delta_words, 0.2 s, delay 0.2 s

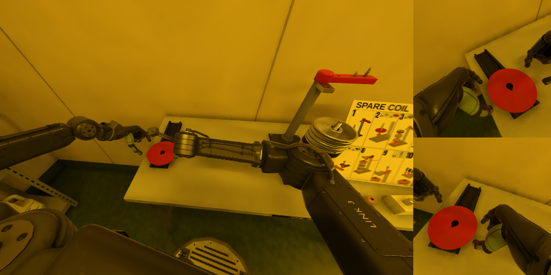R -120 460 370, -37 93 7, 19 1 98, 29, tips 15 16 124, 15 77 126, 6 43 74, -10 41 66, -22 40 59. L -274 461 403, 36 93 -8, -21 -1 -98, 42, tips 15 -8 125, 15 -86 125, 6 -43 74, -10 -40 66, -22 -39 59. Base. Head 17 45. Camera 510, 0 71 70, 100 0 0

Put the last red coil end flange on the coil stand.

R left 1 down 25 away 5 close 1t500500500i500500500m500500499r500500500l500500500 L right 4 down 26 close 9t500493500i500509500m500500499r500500500l500500500 B500500500
